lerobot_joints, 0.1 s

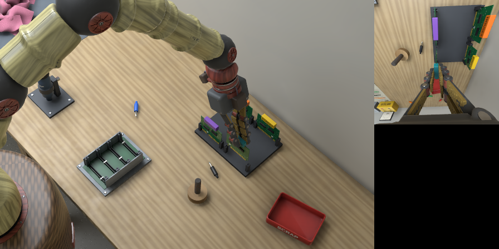R joints -23 31 19 91 -32 38 103, 648 161 131, 20 -27 -94, 81 58 0, 11. Torso joints 260. Camera 383 -668 1483, 9 55 -83, 99 -14 1
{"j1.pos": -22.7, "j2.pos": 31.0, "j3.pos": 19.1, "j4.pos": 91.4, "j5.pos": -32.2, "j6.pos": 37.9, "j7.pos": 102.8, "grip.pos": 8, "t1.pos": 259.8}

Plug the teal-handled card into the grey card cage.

{"j1.pos": -23.1, "j2.pos": 27.5, "j3.pos": 17.6, "j4.pos": 92.7, "j5.pos": -29.7, "j6.pos": 41.4, "j7.pos": 100.0, "grip.pos": 0, "t1.pos": 259.8}
